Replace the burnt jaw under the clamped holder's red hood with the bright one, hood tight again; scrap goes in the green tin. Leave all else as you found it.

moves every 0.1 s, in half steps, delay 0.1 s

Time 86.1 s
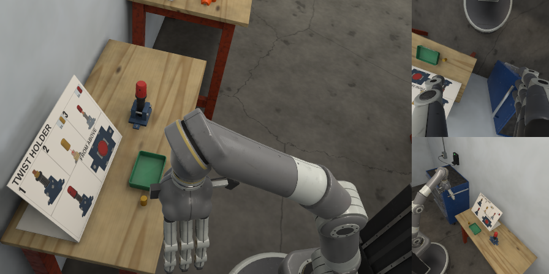C551 R516688335500600500519500402152t500408676i530590678m500590678r470590678e599672341

hold
R500496500
R500488500e500488500
R500478500e502474500
R500464500e500464500
R500456500e496462499
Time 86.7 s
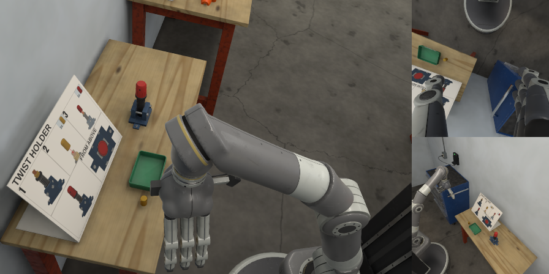C551 R517684335500600500519500402152t500408676i530590678m500590678r470590678e599669341

R500448500e492462499
R500448500e494460499
R500452500e498458500
R500456500e500458500
R500458500e500458500
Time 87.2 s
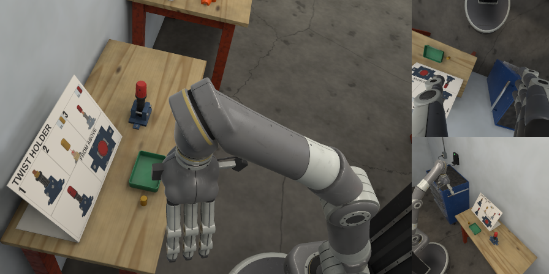C551 R516670335500600500519500402152t500408676i530590678m500590678r470590678e598658341

R500458500e500458500
R500456500e500458500
R500456500e500458500
R500458500e500458500
R500458500e500460500
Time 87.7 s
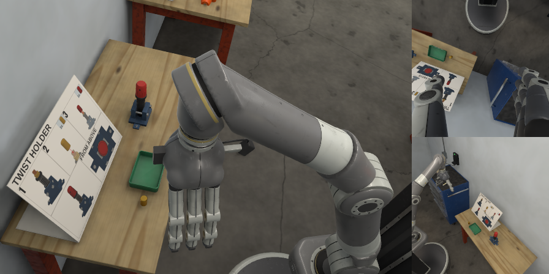C551 R516658335500600500519500402152t500408676i530590678m500590678r470590678e598646341

R500458500e500458500
R500456500e500458500
R500456500e500458500
R500460500e500458500
R500468500e506458501
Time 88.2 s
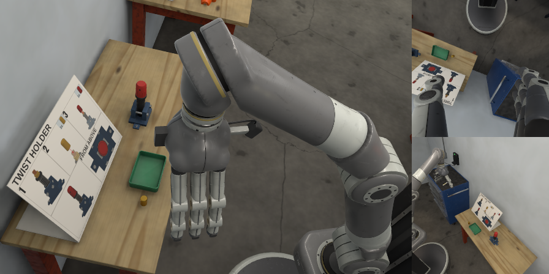C551 R516647335500600500519500402152t500408676i530590678m500590678r470590678e598634341

R500478502e510464503
R500488502e506480501
hold
hold
hold
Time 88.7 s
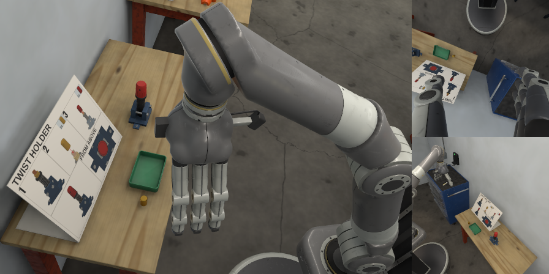C551 R516643335500600500519500402152t500408676i530590678m500590678r470590678e599627341

hold
B502500498
B508500490
B518500476
B528499462
R494504503 B537498450
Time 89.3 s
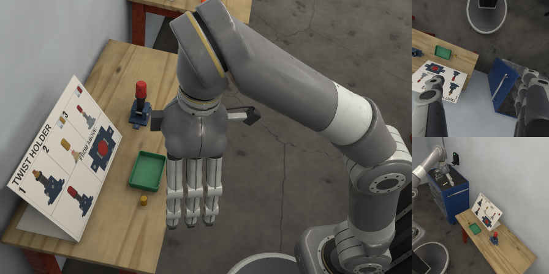C551 R513642339500600500516500401152t500408676i530590678m500590678r470590678e596627342

B545498442
B550497436
R498500502 B554497429
B556496428
B555496428
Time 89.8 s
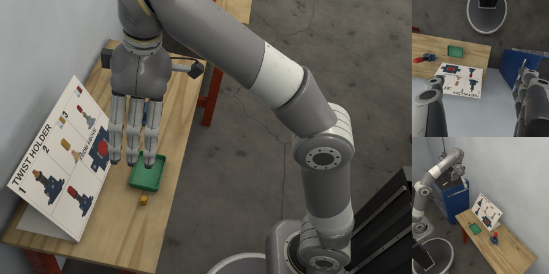C551 R490643370500600500493500400152t500408676i530590678m500590678r470590678e571627354

B552497433
B547497440
R502498498 B540498447
B531498459
B522499471
